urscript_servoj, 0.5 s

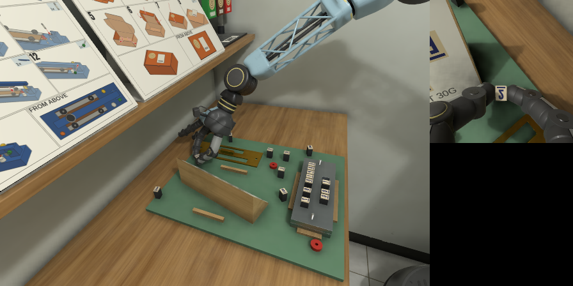R joints 20 73 33 63 0 27 26, 1025 58 47, 41 42 -81, 75 -66 4, 10, tips 0 -18 176, 30 119 162, 0 15 178, -30 123 159. Torso joints 625. Camera 696 589 511, 37 -74 -56, -91 -40 -8
servoj([0.3472, 1.2757, 0.5687, 1.1004, -0.0057, 0.4751, 0.4554])
rq_move(238)
set_thumb([0.000, -0.018, 0.176])
set_index([0.030, 0.119, 0.162])
set_middle([0.000, 0.015, 0.178])
set_ring([-0.030, 0.123, 0.159])
set_torso([0.625])

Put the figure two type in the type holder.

servoj([0.3316, 1.2304, 0.5339, 1.1364, -0.0017, 0.4553, 0.5000])
rq_move(255)
set_thumb([0.000, -0.010, 0.173])
set_index([0.030, 0.106, 0.171])
set_middle([0.000, 0.004, 0.173])
set_ring([-0.030, 0.108, 0.170])
